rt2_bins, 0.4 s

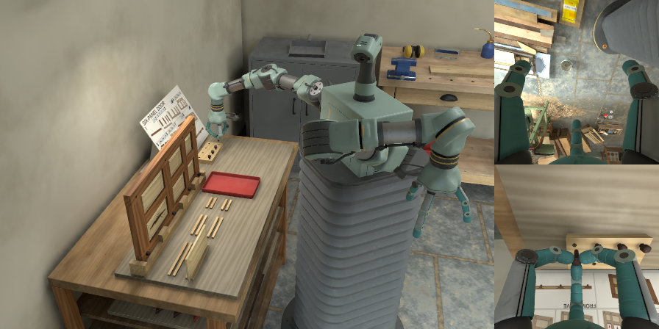R 307 -751 902, 3 -1 -100, 91 42 2, 9, tips 0 -13 131, 11 6 132, -11 6 132. L 132 487 1283, 0 0 -100, 0 -100 0, 142, tips 0 82 147, 71 -41 147, -71 -41 147. Base. Camera 846 1193 2012, -28 -80 -53, -94 35 -3

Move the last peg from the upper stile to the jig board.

0 127 127 125 129 129 127 255 128 128 128 128 128 128 128 128 128 128 128 128 128 128 128 0 128 128 128 128 128 128 128 128 128 128 128 128
